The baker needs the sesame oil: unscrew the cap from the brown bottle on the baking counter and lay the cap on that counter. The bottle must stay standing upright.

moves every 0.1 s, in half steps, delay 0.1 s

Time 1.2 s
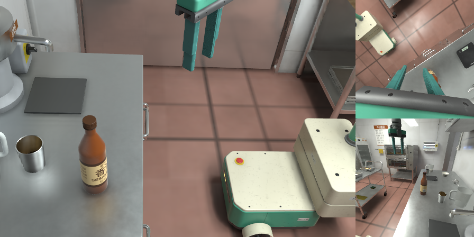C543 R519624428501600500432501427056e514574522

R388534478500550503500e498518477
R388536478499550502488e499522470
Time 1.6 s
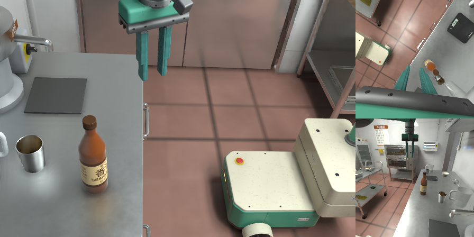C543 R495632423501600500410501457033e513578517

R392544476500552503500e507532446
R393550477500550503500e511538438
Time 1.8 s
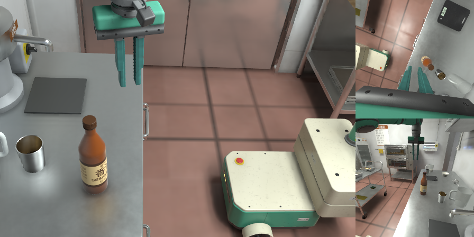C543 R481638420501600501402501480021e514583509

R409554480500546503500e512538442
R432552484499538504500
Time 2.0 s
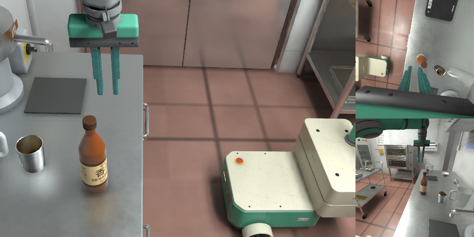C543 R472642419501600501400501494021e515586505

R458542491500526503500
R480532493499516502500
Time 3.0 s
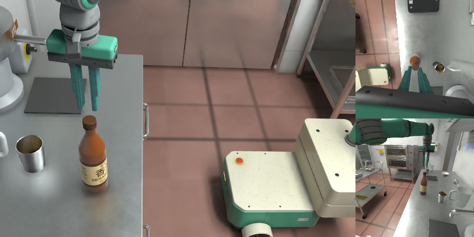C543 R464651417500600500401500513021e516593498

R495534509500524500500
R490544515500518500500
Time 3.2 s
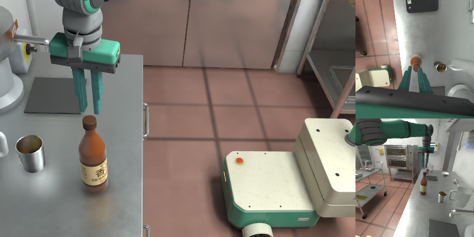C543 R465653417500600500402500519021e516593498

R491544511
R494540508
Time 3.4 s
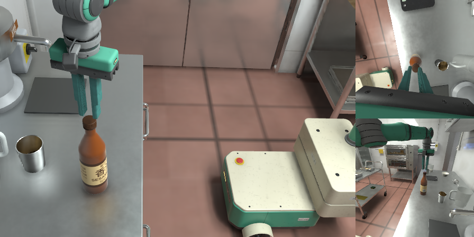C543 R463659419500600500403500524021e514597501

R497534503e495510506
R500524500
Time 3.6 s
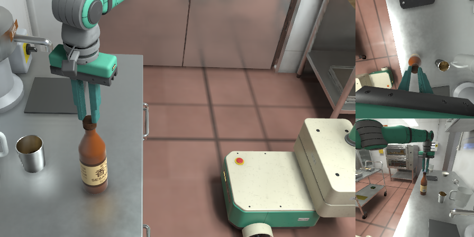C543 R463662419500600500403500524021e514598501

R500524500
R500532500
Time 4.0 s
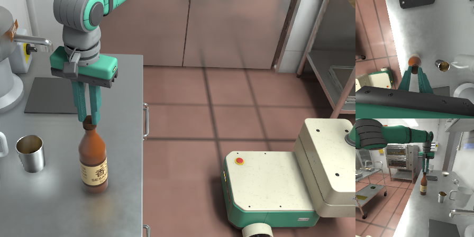C543 R463663419500600499403500524021e513598502

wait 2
R499546502
R499552502501498498500
R499552502501480498500
R500554500501458498500
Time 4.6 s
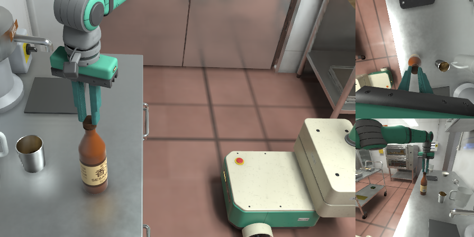C543 R463663419500600499403500524021e513598502

R500554500501448498500
R502554501501446498500
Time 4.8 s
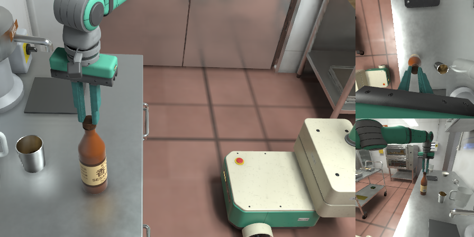C543 R463663419499600499400499506021e513599502

R502554501501444498500e495522506
R500554503501444498500
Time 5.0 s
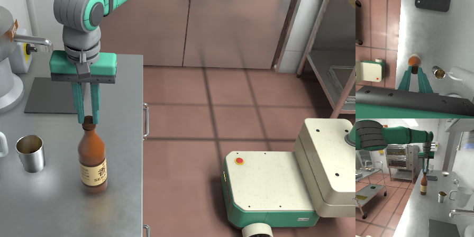C543 R463663419499600499400499492021e513599502

R500554503501444498500
R500554503501444498500
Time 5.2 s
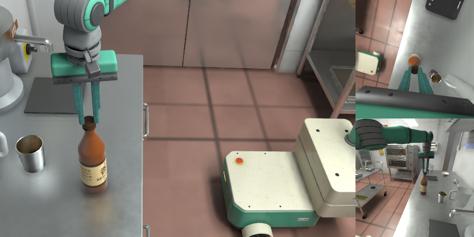C543 R463663419499600499404499472021e513599502

R500554503503444500500
R499554504503444500500
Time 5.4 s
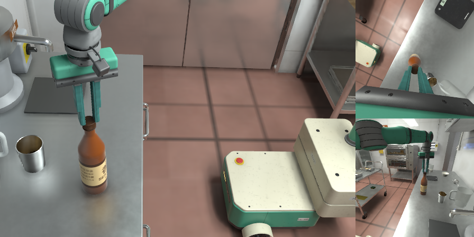C543 R463663419499600499411499454021e513599502

R500554503503444497500
R499554504503444497500e496524502
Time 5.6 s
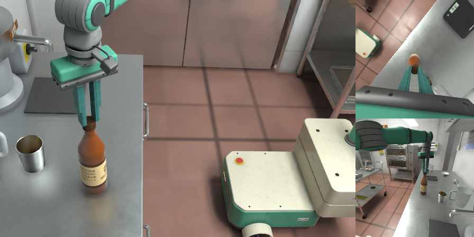C543 R463663419499600499422498438021e513600502

R500554503503444500500e495520503
R500554503503444500500e495524503
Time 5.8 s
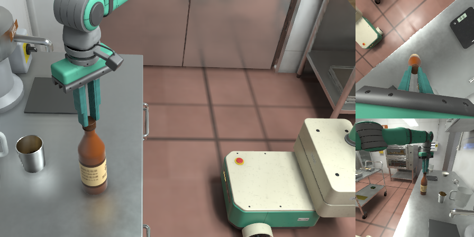C543 R463663419499600499439499421021e513599502

R500554503503444497500e495528503
R500554503503448497500
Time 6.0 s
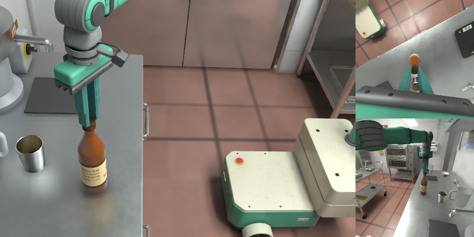C543 R463663419499600499455499411021e513600502

R500554503501466498500
hold
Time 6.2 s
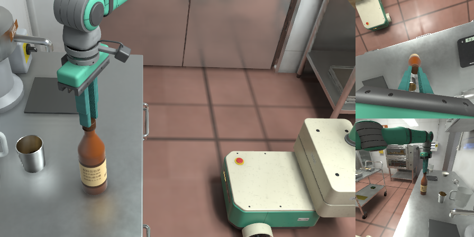C543 R463663419500600499468499405021e513600502

hold
R500540503
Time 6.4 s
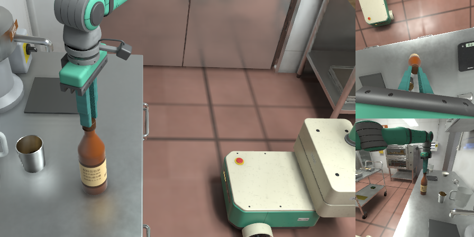C543 R463663419499600499473499404021e513600502

R500526503
R500512503
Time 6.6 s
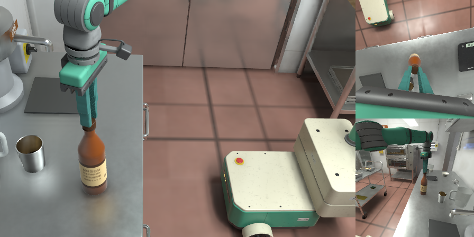C543 R463663419500600499473499404021e513600502

R500500503501498498525
R500498503
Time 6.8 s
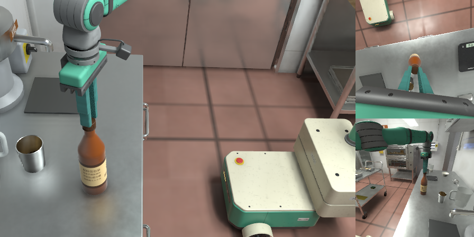C543 R463663419500600499473499404021e513600502

R499498502
hold
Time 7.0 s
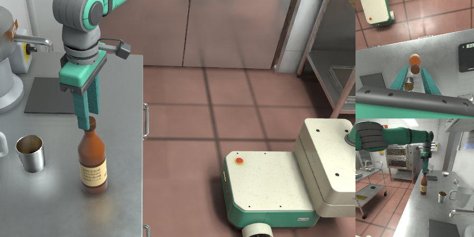C543 R463663419500600500474500404046e513600502

R500500500502502501500
R500508497502512501500
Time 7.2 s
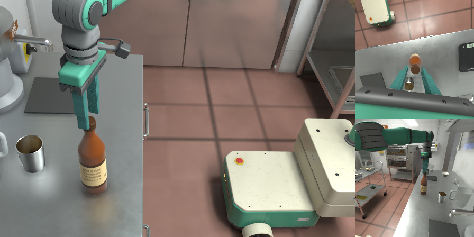C543 R463662419500600500473500404046e513600502

R501516493500520500500
R500518494500526500500
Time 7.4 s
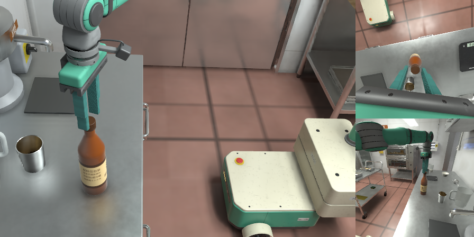C543 R463663419500600500470500405046e513600501

R500516497500526500500
hold
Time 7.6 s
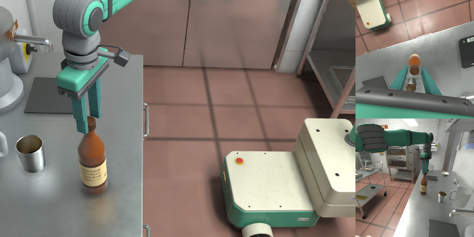C543 R463666418500600500459500409046e513602501

R500504500500504500500
hold
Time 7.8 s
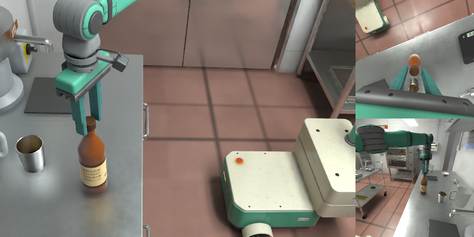C543 R463666418500600500455500410046e513602501

R500500500500500500460
R500498500500500500460
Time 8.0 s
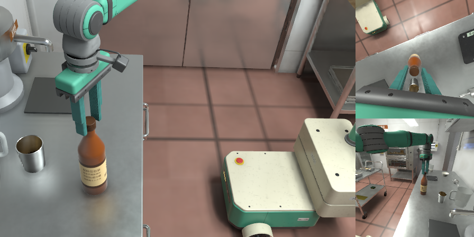C543 R463667418500600500455500411046e513602501

R500500500500500500460
hold
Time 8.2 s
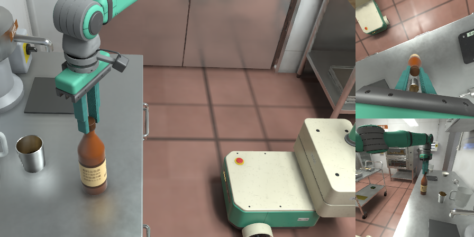C543 R463667418500600500455500411031e513602501

R500504500500492500500e500494503
R500512500500478500500
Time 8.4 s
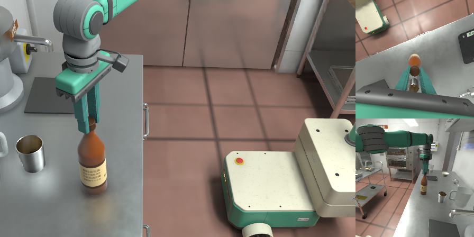C543 R463667418500600500455500411030e513602501

R500514500500450500500
R502514501501418498500
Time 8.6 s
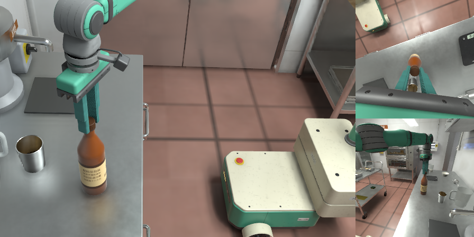C543 R463667418500600500462500408030e513601501

R502514501501396498500e499510502
R500514500500388500500e499506502
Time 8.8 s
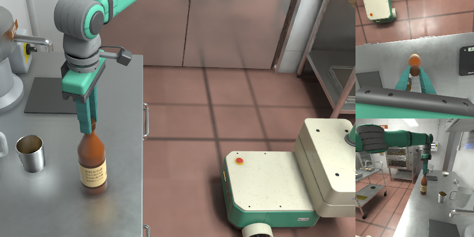C543 R463667418500600500489500401030e513602501

R499514502501388498500e500508500
R499514502501388498500e498510499
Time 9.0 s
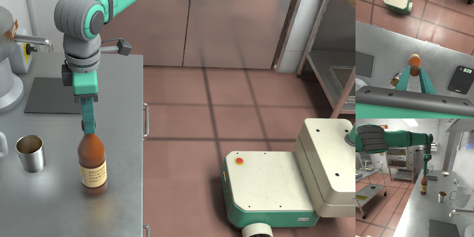C543 R463667418500600500529500404030e513602501

R500514500500388500500e499510502
R500514500500388500500e499510502
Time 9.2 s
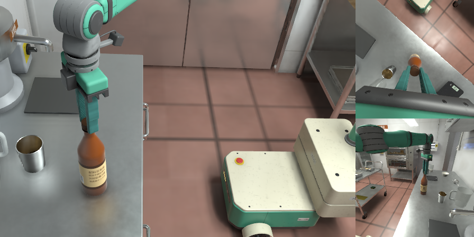C543 R463666418500600500565500424030e513602501

R500514500500388500500e498510499
R501514498500388500500e498510499
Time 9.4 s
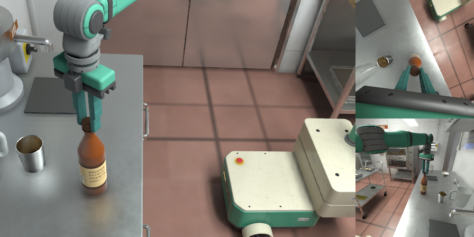C543 R463666418500600500594500465030e513603501

R501514498500388500500e500510500
R501514498500386500500e500510500
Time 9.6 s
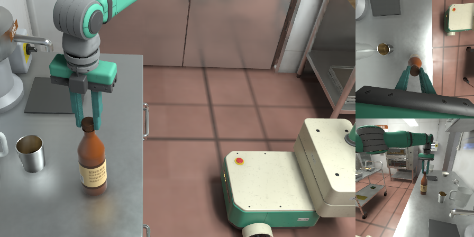C543 R463666418500600500600500495030e513603501

R503514500500386500500e499508502
R503514500500388500500e499508502
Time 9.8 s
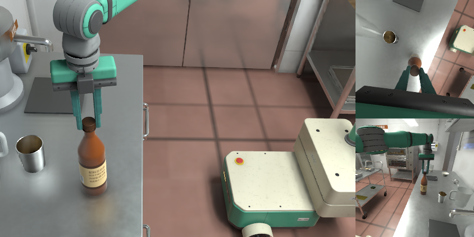C543 R463666418500600500594500535030e513603501

R503514500500388500500e499510502
R503514500500388500500e499510502
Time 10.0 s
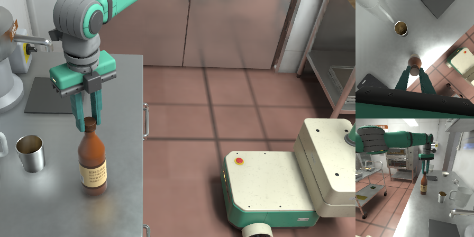C543 R463666418500600500572500570030e513603501

R502514501501388498500e500510500
R500514500501388498500e500510497
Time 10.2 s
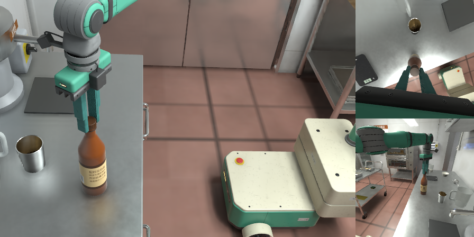C543 R463666418499600500529501596030e513604501

R501514498501388498500e500510497
R503514500501386498500e500508497
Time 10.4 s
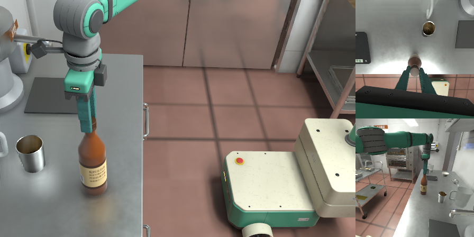C543 R463666418500600500499500600030e513604501

R502514501501396498500e499508502
R504514501500412500500e497510503
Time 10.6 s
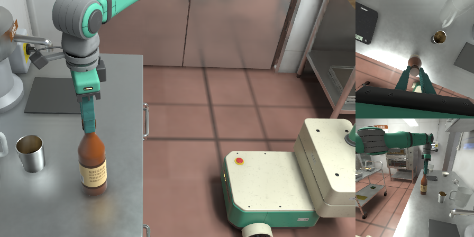C543 R463666418500600500459500591030e513604501

R502508501501438498500e497506503
R500498503500470497500
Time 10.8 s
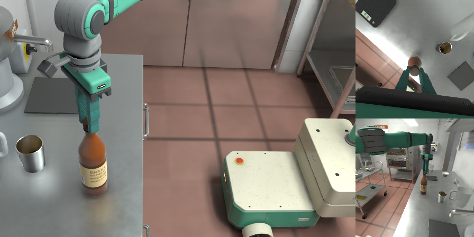C543 R463666418499600500431499573030e513604500

R500484503
R499470504
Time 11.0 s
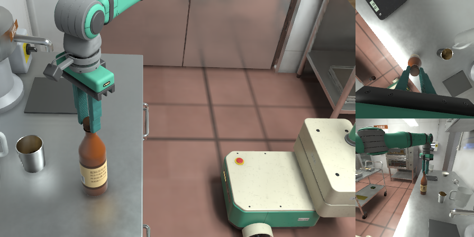C543 R463666418500600500423500563030e513604501

R499462502
R497462500
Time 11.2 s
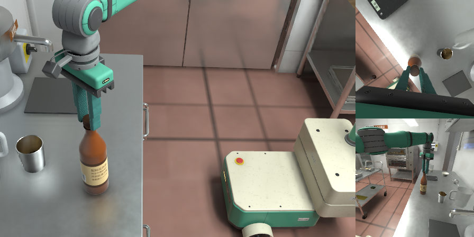C543 R463663418500600500422500563030e513602500

R501472498
hold
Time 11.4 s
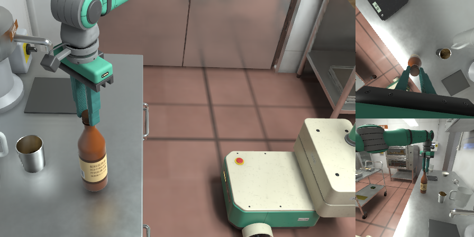C543 R463660418500600500423500563030e514601500

hold
hold
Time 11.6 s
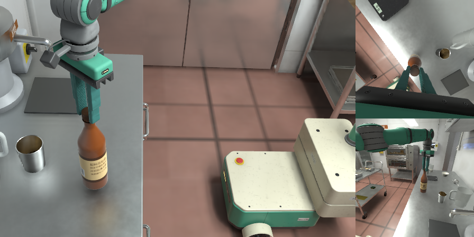C543 R463659418500600500423500563030e514601500

R500508500
R500522500
